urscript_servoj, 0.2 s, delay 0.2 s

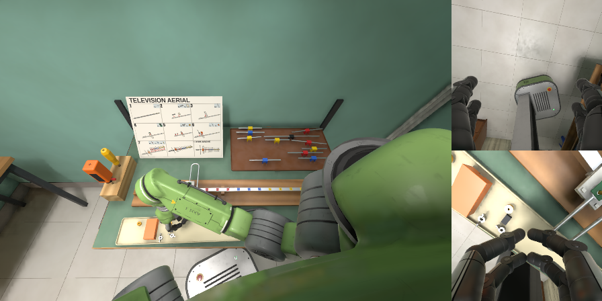R joints -44 -33 83 55 131 140 -117, 316 59 80, -10 1 -100, 32 -95 -4, 2, tips 19 -9 145, 18 9 144, -18 7 144, -18 -8 144. L joints 100 -35 86 64 64 -153 128, 19 541 134, 0 0 -100, 96 -28 0, 126, tips 18 74 147, 18 -74 147, -18 -74 147, -18 74 147. Torso joints 781. Base. Head -25 55. Camera 96 -29 757, 52 -24 -82, -42 -91 0
servoj([-0.7722, -0.5829, 1.4537, 0.9617, 2.2829, 2.4373, -2.0441]) # right
rq_move(251) # right
set_thumb([0.019, -0.009, 0.145]) # right
set_index([0.018, 0.009, 0.144]) # right
set_middle([-0.018, 0.007, 0.144]) # right
set_ring([-0.018, -0.008, 0.144]) # right
servoj([1.7480, -0.6183, 1.4981, 1.1238, 1.1177, -2.6638, 2.2261]) # left
rq_move(0) # left
set_thumb([0.018, 0.074, 0.147]) # left
set_index([0.018, -0.074, 0.147]) # left
set_middle([-0.018, -0.074, 0.147]) # left
set_ring([-0.018, 0.074, 0.147]) # left
set_torso([0.781])
set_base([0.000, 0.000, 0.0000])
set_head([-0.4359, 0.9611])

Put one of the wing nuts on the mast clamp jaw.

servoj([-0.9787, -0.6271, 1.4230, 0.9777, 2.3211, 2.2848, -2.1077]) # right
rq_move(236) # right
set_thumb([0.019, -0.013, 0.147]) # right
set_index([0.018, 0.013, 0.147]) # right
set_middle([-0.018, 0.013, 0.147]) # right
set_ring([-0.018, -0.013, 0.147]) # right
set_base([0.000, 0.000, -0.0001])
